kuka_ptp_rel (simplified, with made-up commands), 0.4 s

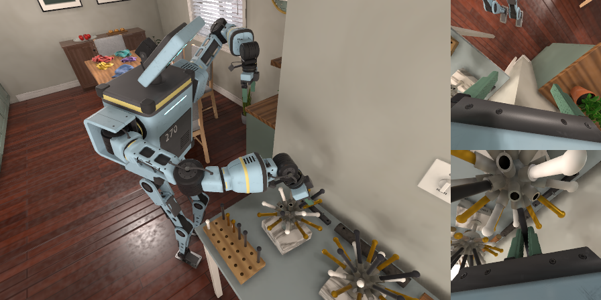R joints 90 13 -77 48 68 -61 15, 714 -108 1029, 49 19 -85, -36 93 0, 10. L joints -12 128 40 120 126 -82 48, 341 291 1216, 0 0 -100, 0 100 0, 110. Torso joints 508. Base. Camera 678 -714 1742, -34 69 -64, 92 39 -6

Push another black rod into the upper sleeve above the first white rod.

R: PTP_REL {A1 -1.27, A2 1.83, A3 -0.37, A4 3.59, A5 -1.20, A6 0.36, A7 2.07}
R: GRIP(0.0)
